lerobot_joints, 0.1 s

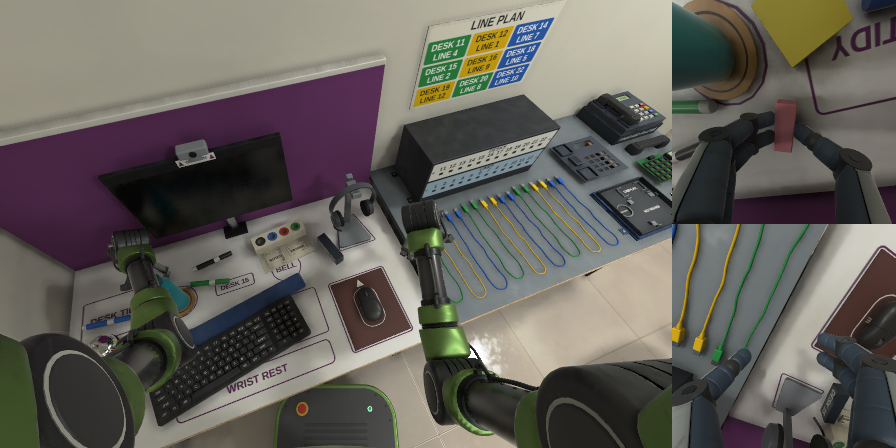R joints -4 5 98 -26 -72 -139, 551 -235 886, 0 -1 -100, -81 59 -1, 72, tips 0 -45 145, 12 44 147, -12 44 147. L joints 36 20 60 -30 -62 -118, 487 562 778, 0 -11 -99, 3 99 -11, 17, tips 0 18 144, 12 -17 146, -12 -16 146. Torso joints 697. Base. Head 0 57. Camera 104 1 1689, 54 0 -84, 0 -100 0
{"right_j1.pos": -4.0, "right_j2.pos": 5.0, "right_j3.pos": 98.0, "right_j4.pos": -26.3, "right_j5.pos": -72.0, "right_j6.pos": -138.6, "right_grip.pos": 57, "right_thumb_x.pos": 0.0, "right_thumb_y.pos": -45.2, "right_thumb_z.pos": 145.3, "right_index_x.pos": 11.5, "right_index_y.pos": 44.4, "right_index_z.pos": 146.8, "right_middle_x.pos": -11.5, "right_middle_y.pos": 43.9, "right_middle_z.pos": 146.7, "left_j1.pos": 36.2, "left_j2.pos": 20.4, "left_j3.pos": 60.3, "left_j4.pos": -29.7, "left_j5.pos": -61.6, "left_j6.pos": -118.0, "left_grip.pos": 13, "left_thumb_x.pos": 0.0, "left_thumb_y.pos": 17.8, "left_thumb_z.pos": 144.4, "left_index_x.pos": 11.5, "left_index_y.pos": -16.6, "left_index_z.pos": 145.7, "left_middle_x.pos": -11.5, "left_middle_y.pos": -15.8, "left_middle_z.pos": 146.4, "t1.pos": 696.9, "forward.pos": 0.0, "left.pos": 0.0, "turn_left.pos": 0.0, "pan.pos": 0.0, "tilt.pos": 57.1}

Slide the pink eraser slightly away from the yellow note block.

{"right_j1.pos": -4.0, "right_j2.pos": 5.0, "right_j3.pos": 98.1, "right_j4.pos": -26.3, "right_j5.pos": -72.0, "right_j6.pos": -138.6, "right_grip.pos": 58, "right_thumb_x.pos": 0.0, "right_thumb_y.pos": -45.9, "right_thumb_z.pos": 145.3, "right_index_x.pos": 11.5, "right_index_y.pos": 44.8, "right_index_z.pos": 146.8, "right_middle_x.pos": -11.5, "right_middle_y.pos": 44.3, "right_middle_z.pos": 146.7, "left_j1.pos": 34.9, "left_j2.pos": 22.1, "left_j3.pos": 56.9, "left_j4.pos": -32.4, "left_j5.pos": -64.6, "left_j6.pos": -109.5, "left_grip.pos": 2, "left_thumb_x.pos": 0.0, "left_thumb_y.pos": 10.2, "left_thumb_z.pos": 142.0, "left_index_x.pos": 11.5, "left_index_y.pos": -10.0, "left_index_z.pos": 143.5, "left_middle_x.pos": -11.5, "left_middle_y.pos": -8.0, "left_middle_z.pos": 143.7, "t1.pos": 696.9, "forward.pos": 0.1, "left.pos": 0.0, "turn_left.pos": 0.0, "pan.pos": 0.1, "tilt.pos": 57.0}
